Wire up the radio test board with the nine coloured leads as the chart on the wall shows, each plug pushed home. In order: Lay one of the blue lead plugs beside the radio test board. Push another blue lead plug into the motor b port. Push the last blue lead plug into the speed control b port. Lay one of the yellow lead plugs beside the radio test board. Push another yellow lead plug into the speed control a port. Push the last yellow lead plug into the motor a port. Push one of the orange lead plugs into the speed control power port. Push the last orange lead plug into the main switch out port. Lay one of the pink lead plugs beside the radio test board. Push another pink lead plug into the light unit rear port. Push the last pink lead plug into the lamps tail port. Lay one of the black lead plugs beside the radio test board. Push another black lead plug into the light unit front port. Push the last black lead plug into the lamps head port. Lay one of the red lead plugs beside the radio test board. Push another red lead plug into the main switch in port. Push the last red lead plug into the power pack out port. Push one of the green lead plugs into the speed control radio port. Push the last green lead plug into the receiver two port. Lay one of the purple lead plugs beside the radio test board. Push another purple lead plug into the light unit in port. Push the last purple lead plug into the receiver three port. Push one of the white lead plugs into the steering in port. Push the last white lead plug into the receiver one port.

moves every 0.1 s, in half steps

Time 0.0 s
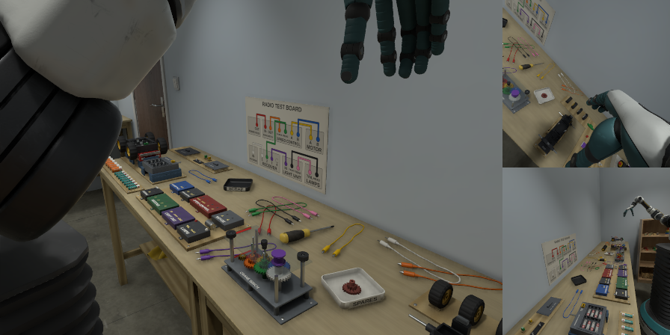C518 R533507340500600500566500575096t515488623i521606624m504606625r487607622l472604602e465511293

R499496503
Rm500498500
Ri498500500m500481499r500489501l500498501
Ri496500500m500456485r500458494l502476507
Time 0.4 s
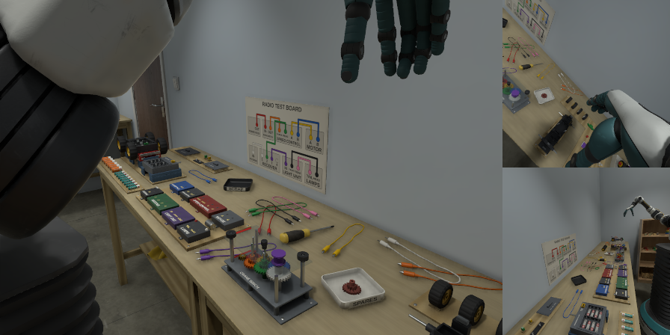C518 R533507340500600500566500575096t515488623i521606624m504600625r487604622l472604603e465511293

Ri495500500m502446462r502437467l506446496
Rm502461457r503451448l507440468
Ri498500500m502484470l505463455
Rl501490466
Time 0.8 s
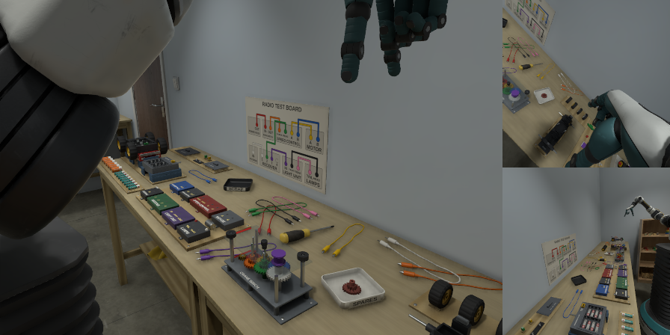C518 R533507340500600500566500575072t515488623i516605624m506544579r490539572l479537569e465511293

Rm500499494
Rm500500496r500500498l500502495
R498500505m500500497r500501496l501501497
R502508514r500501496
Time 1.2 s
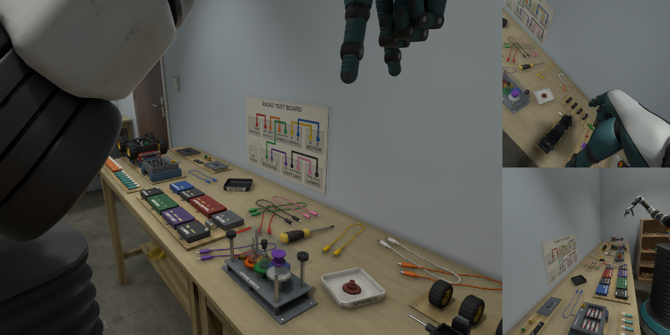C518 R533507340500600500566500575072t515488623i515606624m506544575r490540568l479539560e465511293

R510524531502498504500r500500498l500500499
R517542549501496506500r500500499
R522562569502494508500
R522580587504492509500
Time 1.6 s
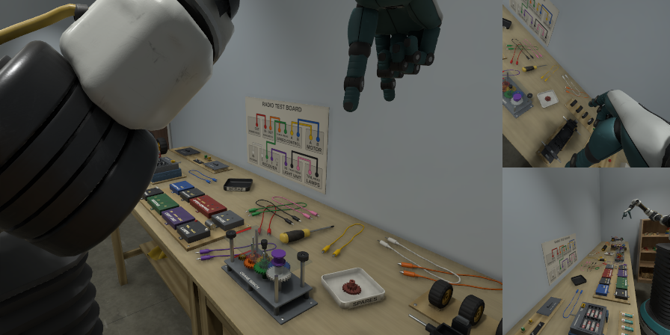C518 R536517351496600501564502577072t515488623i515606624m506544574r490540566l479539560e469515296

R520596601505490511500e544570537
R512612614509490514500e540574543
R502624619510492515500e535578545
R488628623510492517500e528594544
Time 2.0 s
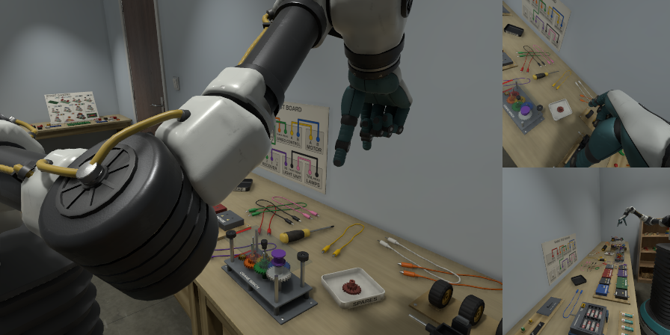C518 R538541373485599506559504581072t515488623i515606624m506544574r490540566l479539560e478530304

R475630623513492518500e521598548
R462630620516492519500
R451624610516494519500
R442612601516494519500
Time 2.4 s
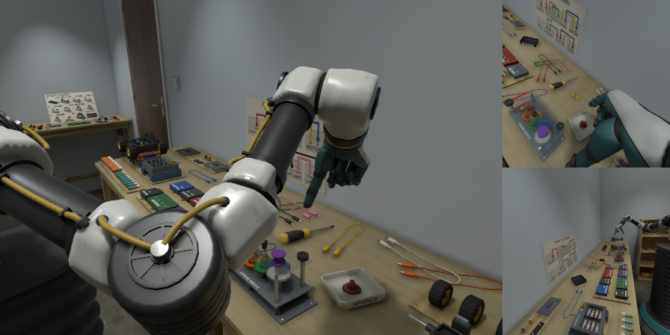C518 R530567397471595515554503584072t515488623i515606624m506544574r490540566l479539560e481550314

R437600590516496519500
R437586577515498517500
R440570564514500515500
R446552550513500514500
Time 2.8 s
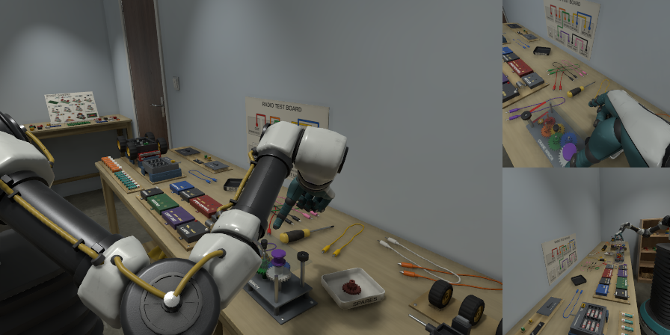C518 R517584412460588524552501585072t515488623i515606624m506544574r490540566l479539560e477567320

R458536538510500511500
R474522524505500506500
R485510511504500503500
hold
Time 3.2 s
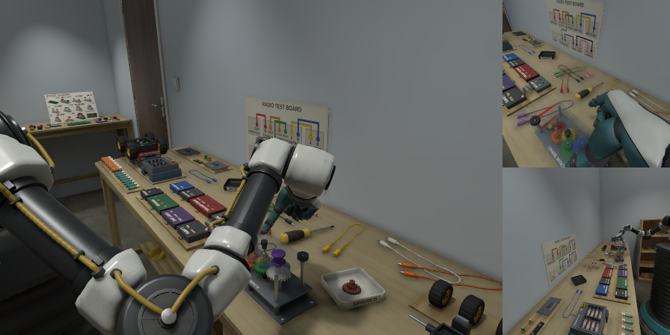C518 R513588416456586527552500585072t515488623i515606624m506544574r490540566l479539560e474573322

hold
hold
R498496501
Rt500505501i500495501
R499494503t500512501i500489501
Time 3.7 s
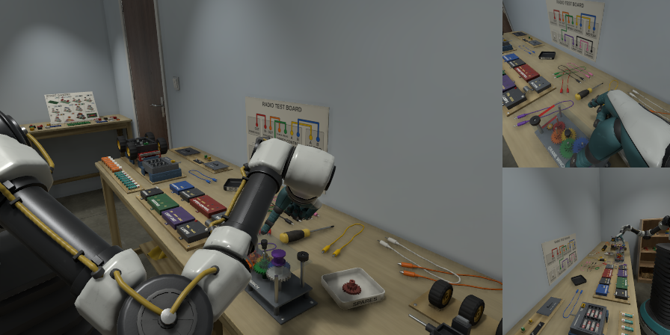C518 R513588416456586527552500585067t515491624i515602625m506544574r490540566l479539560e474573322

R503490505499502498500t500514501i500487501
R516488519498506487500t500511498i500486493
R535490536496512478500t500510492i500487486
R552492553492516473500t501513484i501488484
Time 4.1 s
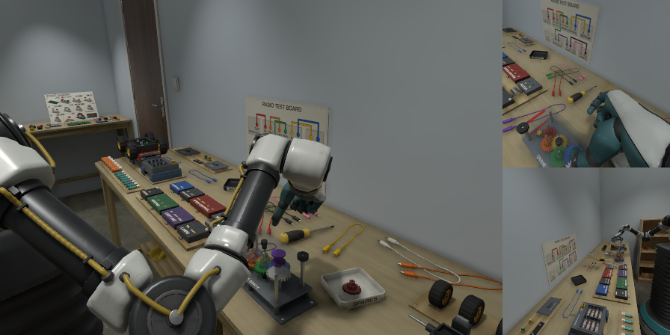C518 R518587421466590528557496582039t516508619i516581615m506544574r490540566l479539560e473577329

R560494560488518475500t500510485i501490490
R562496564483516477500t501511490i501490496
R557496559480514481500t501514496i501491499
R550494554480510485500t501511499
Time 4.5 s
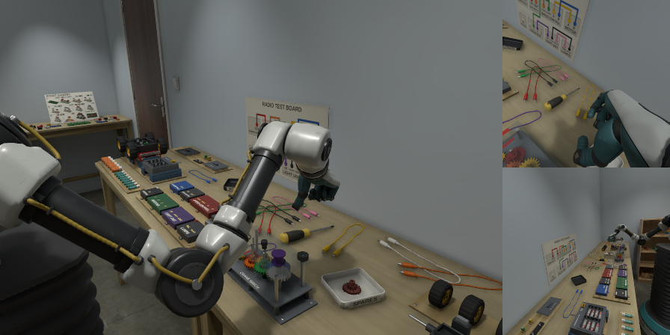C518 R530587431480596521564496577020t517522607i517570608m506544574r490540566l479539560e472584359

R540494543482506491500t501508500i501495500
R523496525488502494500i501495500
Rt500498499i500496499
R499496498t500504496i502489495m500500498r500500498l500500498
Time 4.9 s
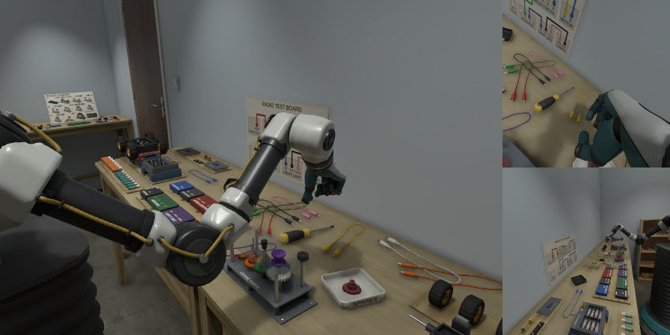C518 R535587437484598514565500576010t517528606i518564607m506544574r490540566l479539560e471581373

R497494499499500498500t500501500i500499500m501500500r499500500l501500500
Rt501505499i501495499m500500499r500500499l500500499
Rt500499502i499504503m500500501r500500501l500500501
B500501500
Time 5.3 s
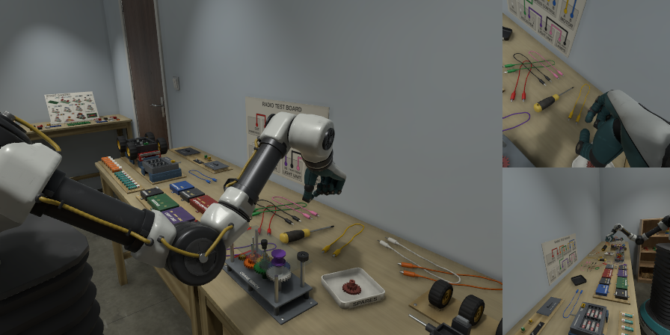C518 R536587437485598513565500576005t518532606i518561607m506544574r490540566l478539559e471581373

Ri499504501 B501504499
B503509499
B505515498
R495496504 B506521497
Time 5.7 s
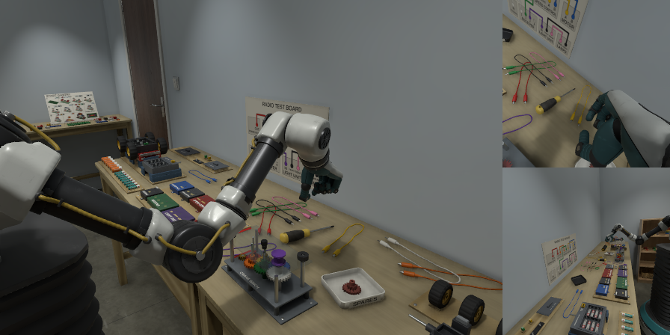C518 R534587440484598514566500575008t517530607i518563608m506544574r490540566l478539560e469581376

B508526496
B509530496
B511534495
B512539495
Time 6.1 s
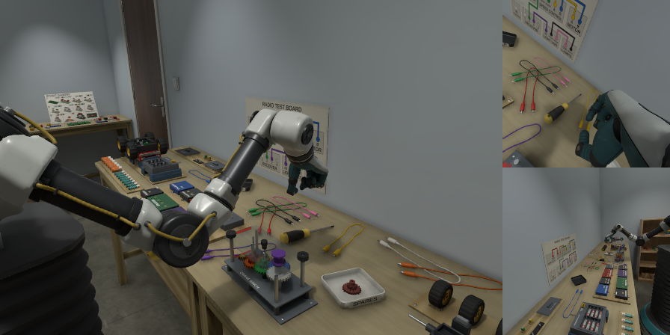C518 R527587450485598514567500575008t517530607i518563608m506544574r490540566l478539560e463581386

B513543494
B514548493
B516552493
B517555493
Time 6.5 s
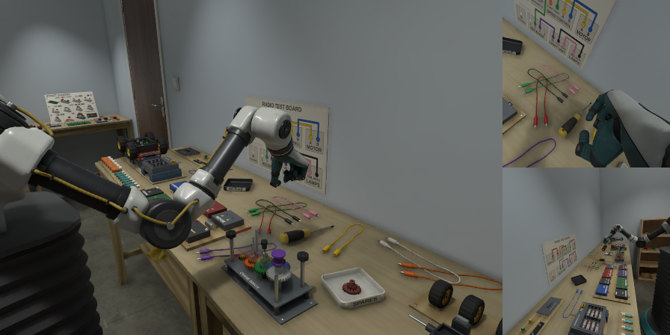C518 R517587465485598514568500573008t517530607i518563608m506544574r490540566l478539560e452581402

B518557492
B519561491
B520563491
B520566491
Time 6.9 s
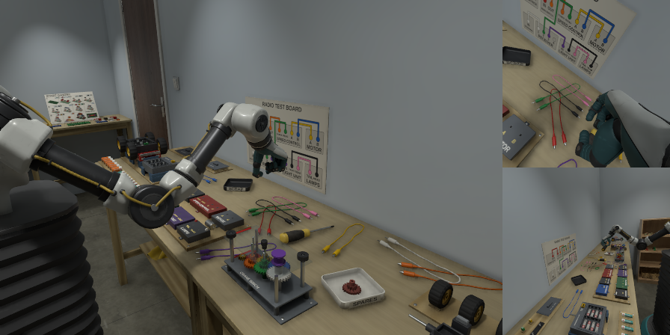C518 R505587485485598514570500571008t517530607i518563608m506544574r490540566l478539560e439581423

B521568490
B521569490
B522571490
B522572490
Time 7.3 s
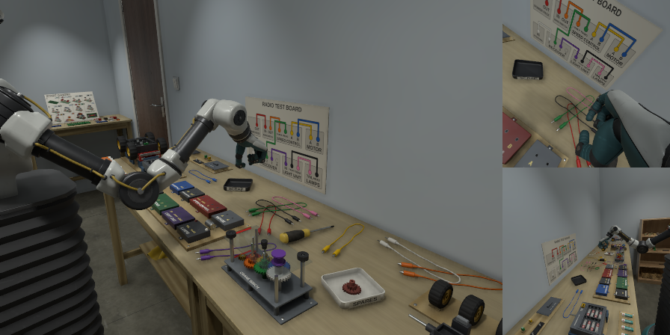C518 R494587505486598515572500570008t517530607i518563608m506544574r490540566l478539560e424581447

B523573490
B523573490
B523573490
B522572490
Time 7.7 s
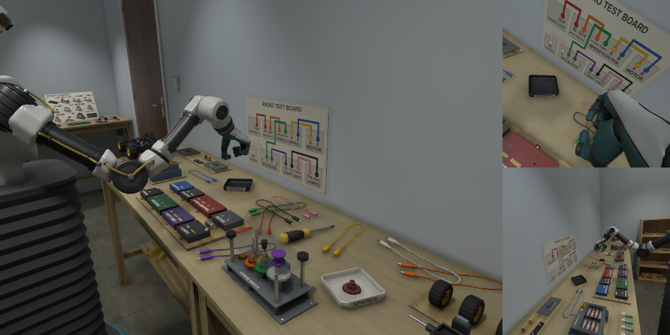C518 R479587532486598515574500567008t517530607i518563608m506544574r490540566l478539560e410581474

B522572490
B522571490
B521568490
B520567491
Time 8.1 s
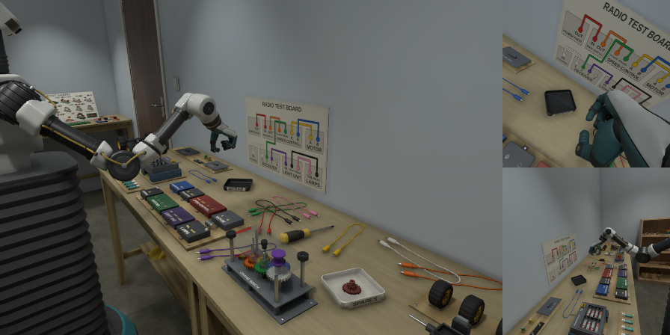C518 R468587556487598515576500565008t517530607i518563608m506544574r490540566l478539560e396581499

B520565491
B520563491
B519559491
B517556492
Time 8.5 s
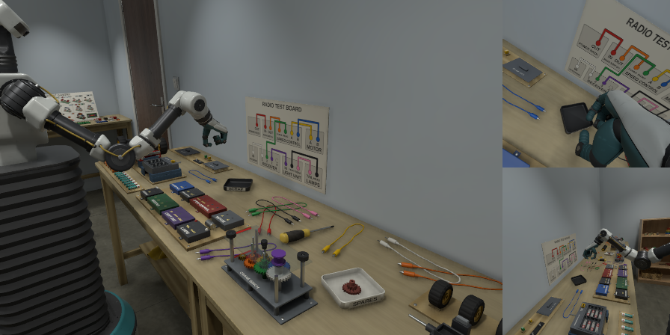C518 R458587577487598516578500563008t517530607i518563608m506544574r490540566l478539560e385581523

B516553493
B515549493
B514545494
B512541494
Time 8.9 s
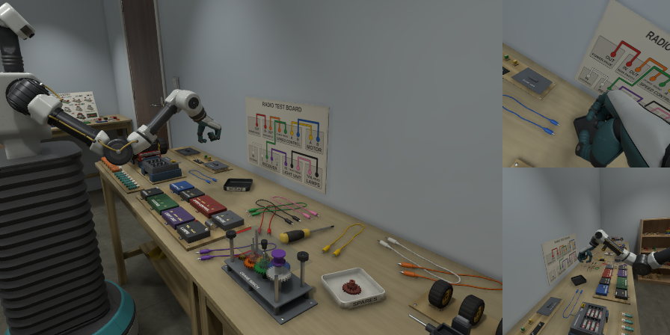C518 R451587593487598516579500561008t517530607i518563608m506544574r490540566l478539560e377581541

B511536495
B510531496
B508527496
B506523497
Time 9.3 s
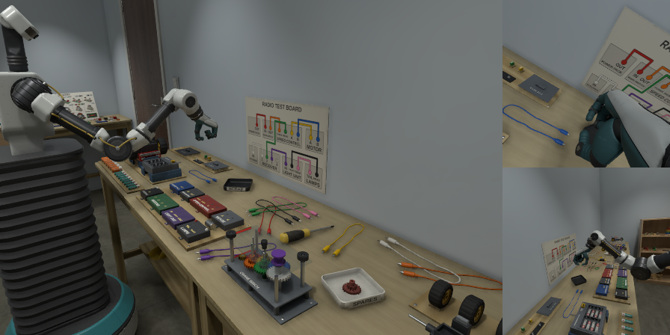C518 R447587603488598516580500560008t517530607i518563608m506544574r490540566l478539560e371581553

B505518497
B504512498
B502506499
hold
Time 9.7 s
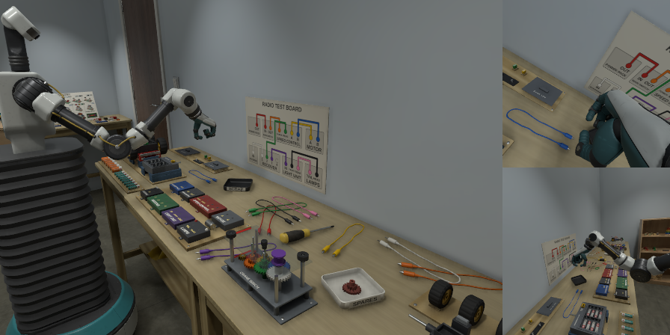C518 R445587607488598516580500560008t517530607i518563608m506544574r490540566l478539560e369581558

hold
hold
hold
hold
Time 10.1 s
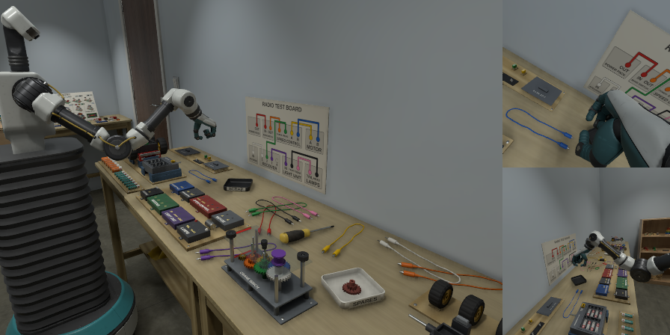C518 R445587607488598516580500560008t517530607i518563608m506544574r490540566l478539560e369581559

R499522498
R504552494
R508582489501500502500
R508594489
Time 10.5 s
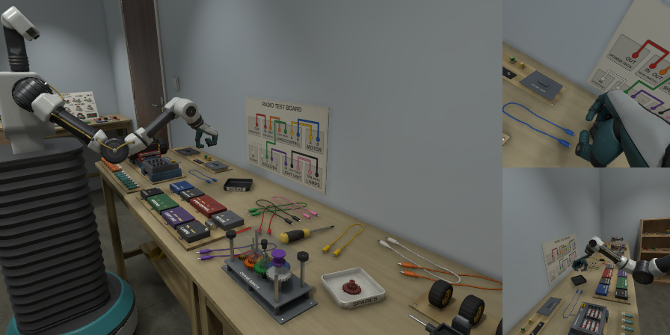C518 R447599606487598517580501560008t517530607i518563608m506544574r490540566l478539560e367584557

R507600488502502499500
R508598489
R507588492499502498500
R505576493499502498500
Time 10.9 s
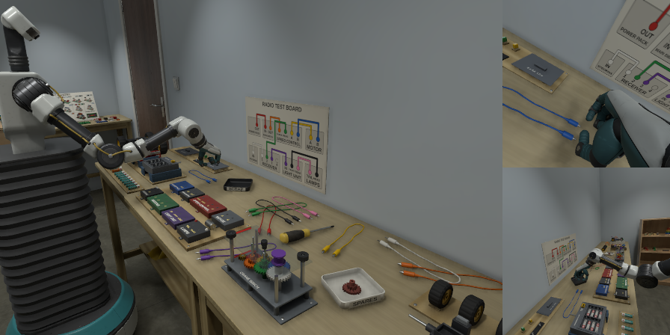C518 R449618604487598517580500559008t517530607i518563608m506544574r490540566l478539560e363588554

R504560494499502498500
R502544495499502498500
R501522497
hold
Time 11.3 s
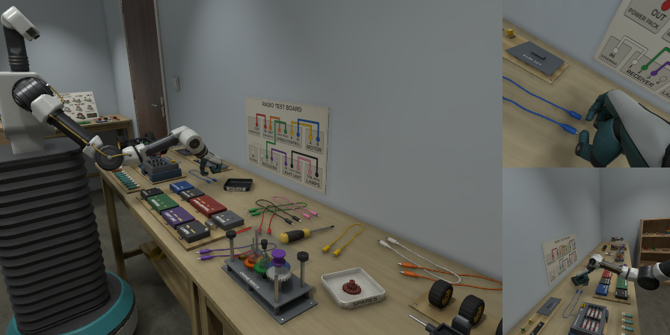C518 R450627603488598517581500559008t517530607i518563608m506544574r490540566l478539560e361590555

hold
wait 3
R496494500
R494492501
hold
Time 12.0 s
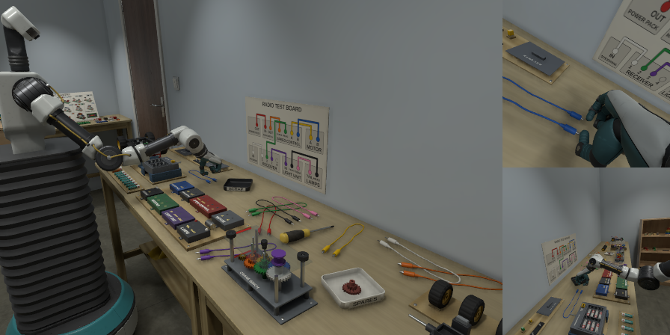C518 R449626603488598517581500559008t517530607i518563608m506544574r490540566l478539560e361590554

hold
hold
R488516517
R476534534
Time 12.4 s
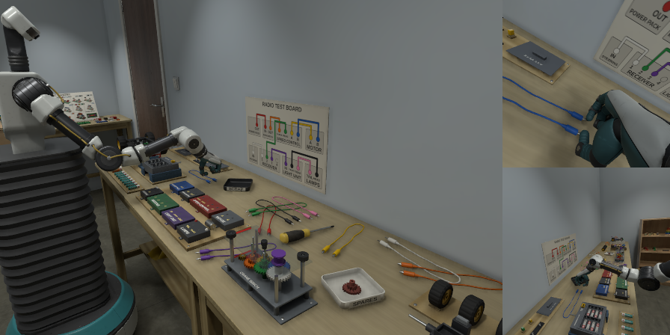C518 R448628605488598517581500559008t517530607i518563608m506544574r490540566l478539560e360590555

R470544543501498502500
R475536536
R484530521
R492524506
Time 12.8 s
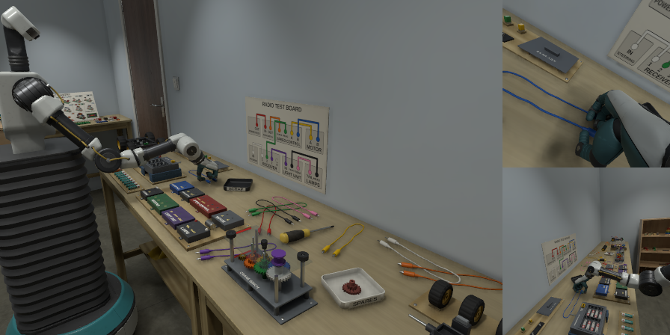C518 R444636611487598517581500559008t517530607i518563608m506544574r490540566l478539560e356593560

R506512488
R515504475
R520502468
R519500471498500501500
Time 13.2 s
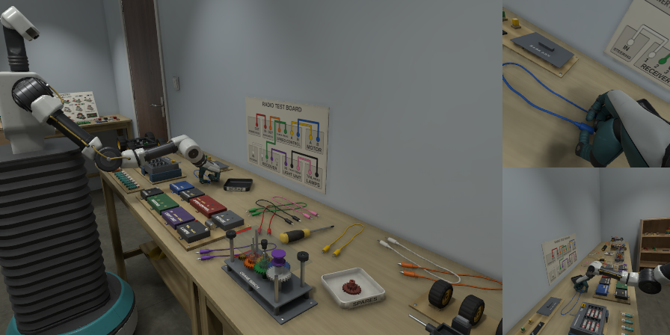C518 R448637607488598517580499559008t517530607i518563607m506544574r490540566l478539560e358592558

R511500481
Ri499501501
R491500504
R485500511
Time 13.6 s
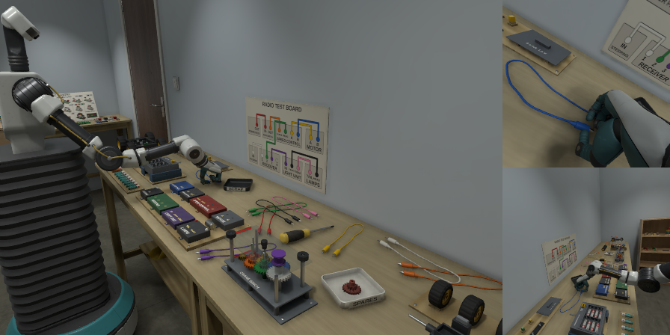C518 R448637606488598517581500559008t517530607i518564608m506544574r490540566l478539560e359591558

R487500511
R494498505
hold
Ri500499500
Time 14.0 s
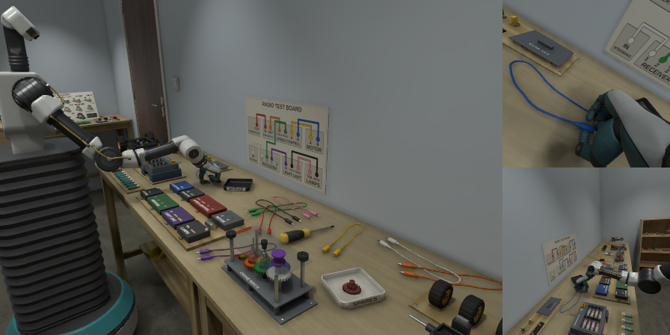C518 R447638607487598517581500559008t517530607i518564608m506544574r490540566l478539560e359592558

hold
hold
hold
Rt500501500i500498500
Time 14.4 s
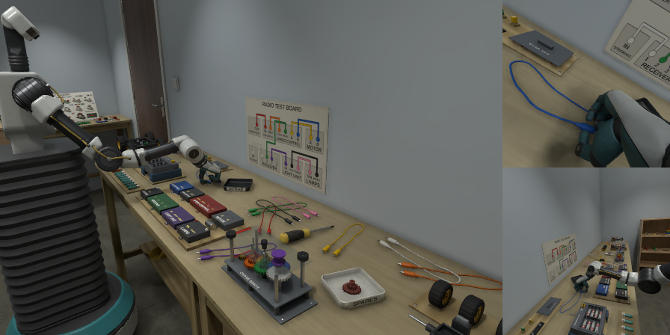C518 R447638607487598517581500559008t517530607i518563608m506544574r490540566l478539560e359592558

R496500500t500505500i501495500
R496504500i501495500
Ri501494500
Rt500502500i500494500
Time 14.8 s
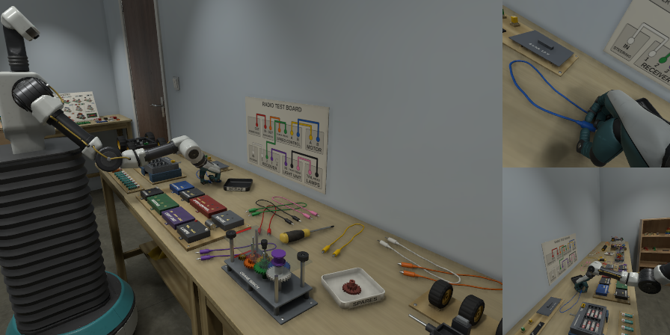C518 R447638607488598517581500559002t517534607i518559609m506544574r490540566l478539560e358592558

Rt500498499i500498499
Rt501508495i502490494m500500499r500500498l500500499
Rt502519488i504481487m500500497r500500497l501500497
Rt503524484i505477483m500500497r500500497
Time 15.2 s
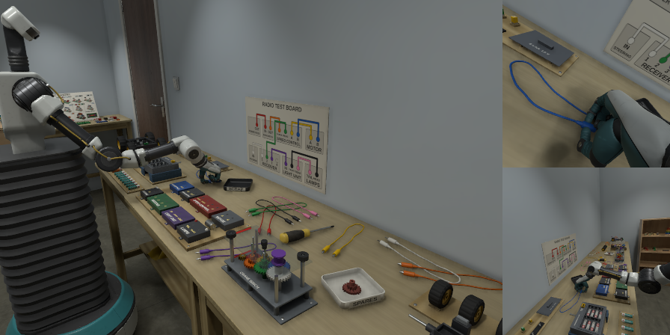C518 R447638607488598517581500559000t517536605i519556607m506544572r490540564l479539558e358592558

Ri505478484m500500497r500500497l501501497
Rm500500497r500500497
R497500499t504523485m500500497r500500497l500500498
R497496499i505477484m500500497r500500497l500500498
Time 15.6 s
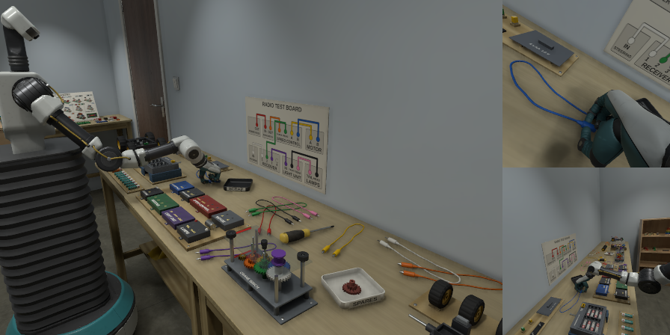C518 R447638607488598517580500559000t517537605i519557607m506544568r490540560l479540555e358592558

R497488499
R497478499t504523484m500500497r500501497l500501498
R497466499t503520487i504479486m500500497l500501498
R497460499t502516490i503483489m500500497r500501497l500501498
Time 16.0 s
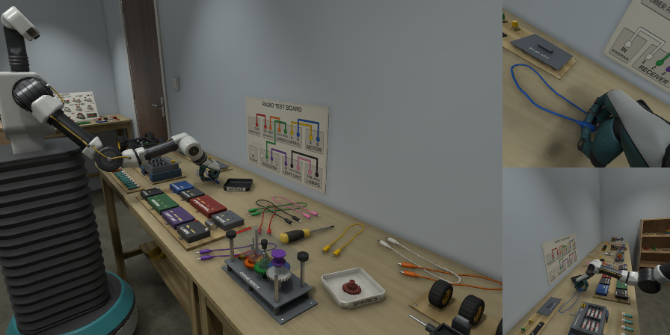C518 R447634607487598517581500559000t517536606i519556608m506544565r490541557l478541552e359592558

R497470499t502512493i503486492m500500497l500501498
R498484501t502511494i502487493m500501498r500501499
Rr499502500
hold
hold
